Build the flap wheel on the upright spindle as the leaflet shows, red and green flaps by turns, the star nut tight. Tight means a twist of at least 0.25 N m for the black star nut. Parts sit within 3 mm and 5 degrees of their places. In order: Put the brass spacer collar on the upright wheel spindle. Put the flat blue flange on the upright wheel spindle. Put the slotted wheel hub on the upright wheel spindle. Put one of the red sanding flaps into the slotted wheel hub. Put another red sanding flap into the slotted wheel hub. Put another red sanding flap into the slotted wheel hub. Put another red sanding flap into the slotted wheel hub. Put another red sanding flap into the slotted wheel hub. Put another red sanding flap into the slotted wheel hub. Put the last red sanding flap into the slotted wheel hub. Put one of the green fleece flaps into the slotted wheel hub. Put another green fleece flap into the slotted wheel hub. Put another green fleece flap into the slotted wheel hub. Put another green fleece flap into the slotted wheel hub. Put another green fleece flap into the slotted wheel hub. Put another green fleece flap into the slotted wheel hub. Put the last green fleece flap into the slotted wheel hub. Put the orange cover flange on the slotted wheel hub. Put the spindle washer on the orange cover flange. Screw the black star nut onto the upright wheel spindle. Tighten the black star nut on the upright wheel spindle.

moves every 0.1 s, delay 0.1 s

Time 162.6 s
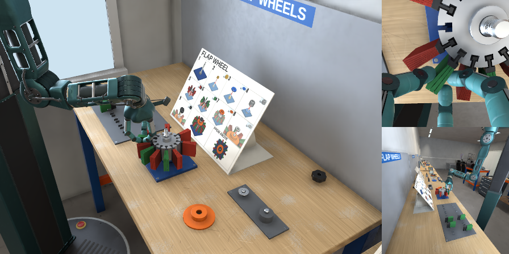C534 R464667483500600506491506401015t500477653i510506651m489506651e397616472

R500488503t500495499i508504500m493504500
R498483511500498500500t500491499i514508501m489506501
R495481521499496500500t500493500i513508501m490506501
R490487537499492501500t500498500i508504501m493504501
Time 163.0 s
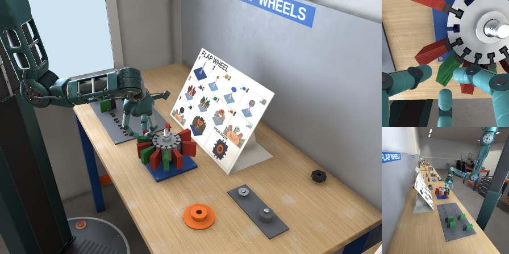C534 R463662486500600506493506400034t500470652i520512651m481511651e397616472

R486495550499489501500t500502500i502501501
R484500558499488500500
R483500561499487500500
R483500562500487500500
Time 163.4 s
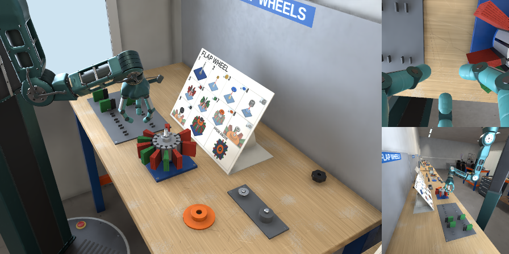C534 R457659507499600503508503400040t500471652i525514652m476514652e396616474

R484500561500487500500
R484501562500487500500
R484501562500487500500
R483500562500487500500
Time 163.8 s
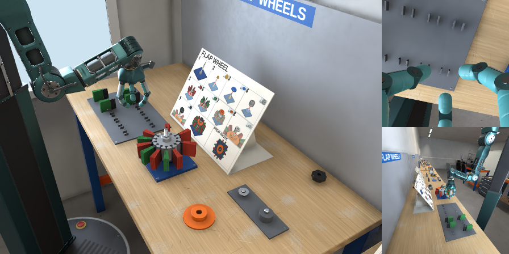C534 R450659532499600501527502404040t500471652i524514652m476514652e399615479

R484500562500487499500
R484505562500486499500
R484512561500487500500
R486523554500488500500
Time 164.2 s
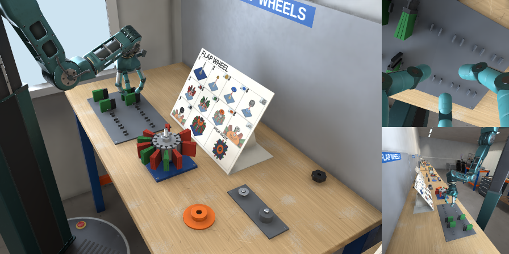C534 R442661557500600500545500411040t500471652i524514652m476514652e406612491

R488530545501490500500
R492528529501494500500
R496520515501497500500
R500510505
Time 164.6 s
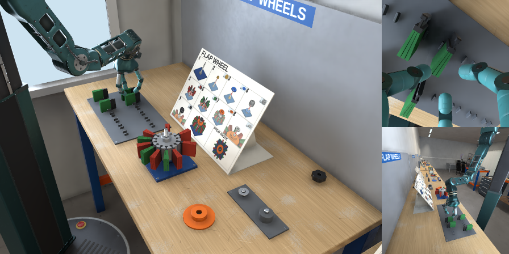C534 R437671573500600499555499417040t500471652i524514652m476514652e410607504

R501503501
hold
hold
R501505500501499499500t500502500i498499500m501499500
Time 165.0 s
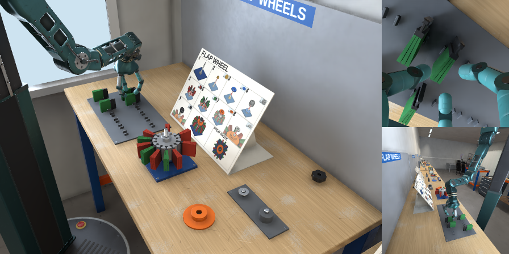C534 R437673574500600500556500417040t500471652i524514652m476514652e411607505

R501509500t500504500i496498500m503498500
R500510500i496498500m503498501
R500508500t500504501i496498500m503498501
R500506500t500504500i496498500m504498500
